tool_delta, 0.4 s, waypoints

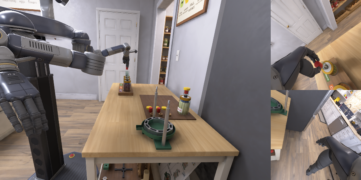R -280 197 315, 0 100 0, 87 0 -49, 96, tips 15 -12 123, 21 106 124, 4 106 125, -13 107 122, -28 104 102. L -85 156 1470, 0 100 -1, 6 -1 -100, 17, tips 15 -29 124, 24 -61 125, 6 -61 125, -10 -42 56, -22 -42 51. Base. Camera 406, 1 28 96, 100 -5 0

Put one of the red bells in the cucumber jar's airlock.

R500500500t500500500 L498496509501501499485t501489498i499506498m500505498r500500500l500500500 B500500500
